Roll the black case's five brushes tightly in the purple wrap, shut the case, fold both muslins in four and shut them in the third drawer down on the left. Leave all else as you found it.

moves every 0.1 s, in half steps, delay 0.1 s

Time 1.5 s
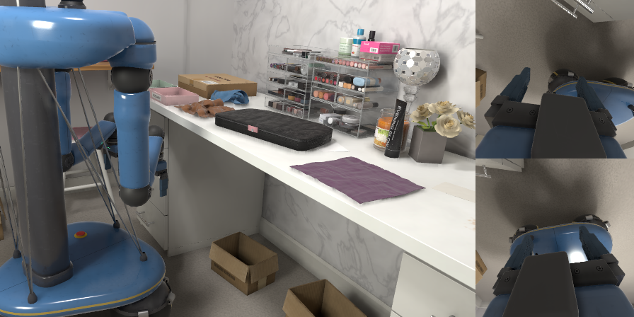C519 R428673635500600500576500435094e427639559 L373676693500600500576500435094e343639622

hold
E491497
E468488
E435475
E402463
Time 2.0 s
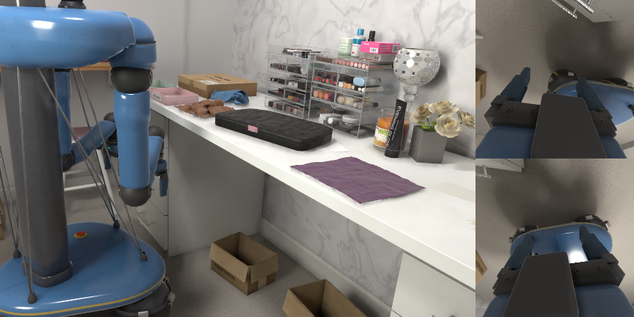C519 R428673635500600500576500435094e427639559 L373676693500600500576500435094e343639622

E378454
E366449
E368450
E384456
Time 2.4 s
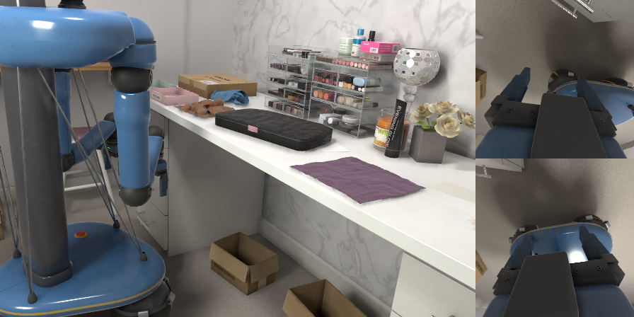C519 R428673635500600500576500435094e427639559 L373676693500600500576500435094e343639622

E414467
E450481
hold
hold
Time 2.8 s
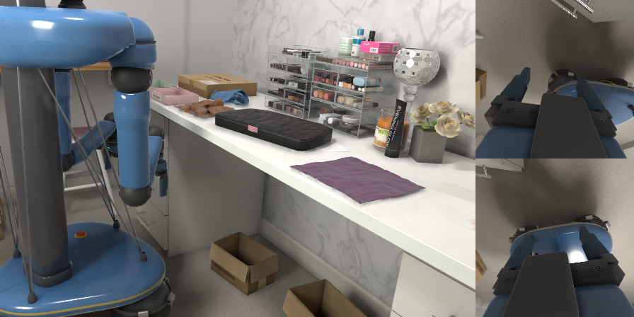C519 R428673635500600500576500435094e427639559 L373676693500600500576500435094e343639622

hold
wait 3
E503499
E520495
E550489
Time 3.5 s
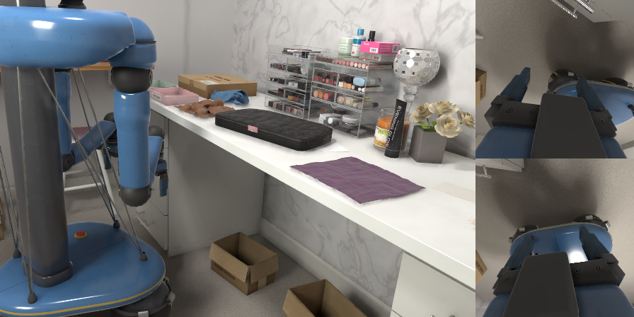C519 R428673635500600500576500435094e427639559 L373676693500600500576500435094e343639622

E584481
E611476
E623473
E617474
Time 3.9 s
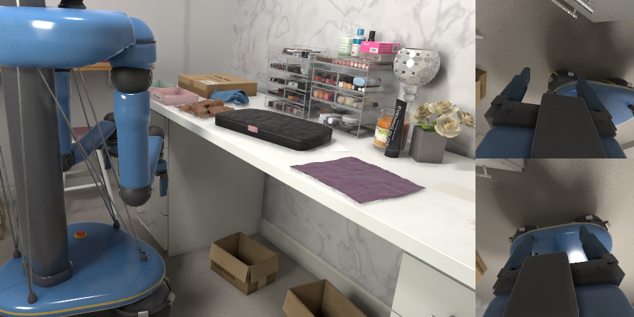C519 R428673635500600500576500435094e427639559 L373676693500600500576500435094e343639622

E594479
E559487
hold
hold
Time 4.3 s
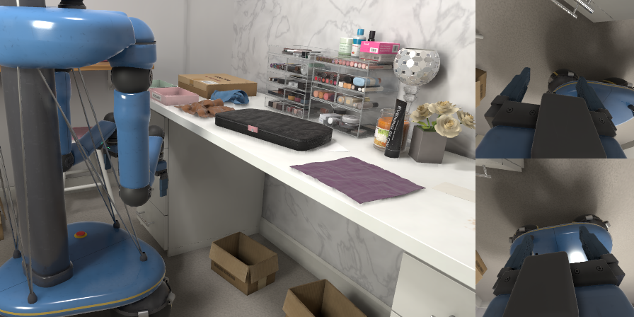C519 R428673635500600500576500435094e427639559 L373676693500600500576500435094e343639622

hold
hold
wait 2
E501500
E515501
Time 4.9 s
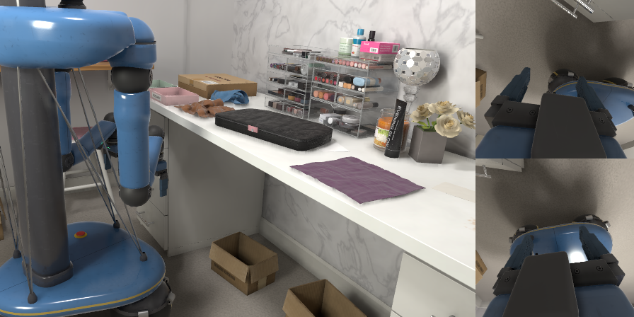C519 R428673635500600500576500435094e427639559 L373676693500600500576500435094e343639622

E542504
E575507
E606510
E627511
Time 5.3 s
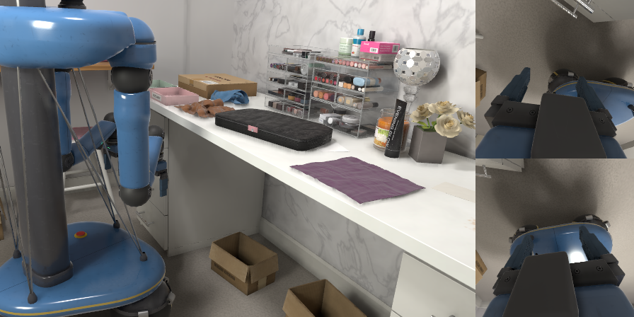C519 R428673635500600500576500435094e427639559 L373676693500600500576500435094e343639622

E634512
E626511
E604510
E571507
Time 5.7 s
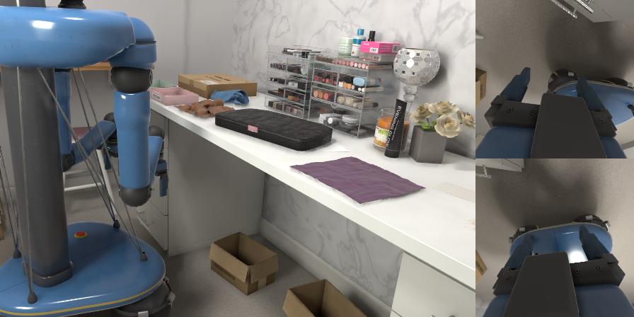C519 R428673635500600500576500435094e427639559 L373676693500600500576500435094e343639622

hold
hold
hold
hold
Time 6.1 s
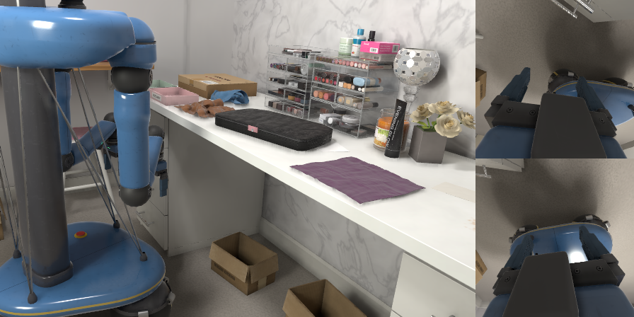C519 R428673635500600500576500435094e427639559 L373676693500600500576500435094e343639622

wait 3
E495500
E480500
E455500
E427500
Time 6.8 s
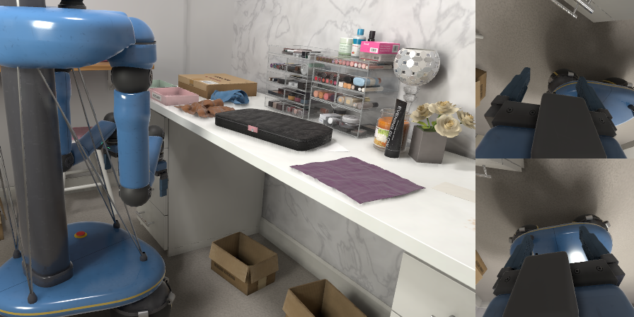C519 R428673635500600500576500435094e427639559 L373676693500600500576500435094e343639622

E400500
E377500
E357500
E343500
